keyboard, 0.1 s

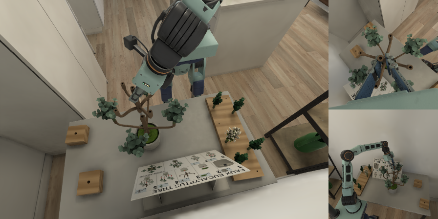R -106 405 298, -47 87 15, 32 1 95, 15. Base. Camera 843, -3 86 51, 100 3 0

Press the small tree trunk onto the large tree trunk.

> f1 x14
